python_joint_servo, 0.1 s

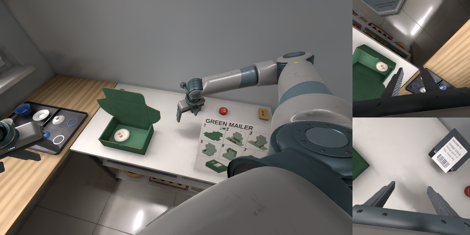R joints 66 64 -95 114 57 -65 -114, 535 -388 114, 21 -4 -98, -14 -99 1, 101. L joints 88 49 -94 125 -109 83 -102, 559 219 296, 26 0 -97, 0 100 0, 50. Torso joints 827. Base. Head -33 52. Camera 119 -42 786, 52 -34 -78, -55 -84 0
right.servo_j([1.160, 1.125, -1.665, 1.984, 0.990, -1.134, -1.991])
right.gripper.move(0.101)
left.servo_j([1.541, 0.847, -1.639, 2.182, -1.901, 1.447, -1.783])
left.gripper.move(0.050)
torso.move(0.827)
base.move(0.000, 0.000, 0.000)
head.move(-0.577, 0.899)

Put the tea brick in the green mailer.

right.servo_j([1.134, 1.226, -1.663, 1.914, 1.006, -1.058, -2.040])
head.move(-0.576, 0.899)
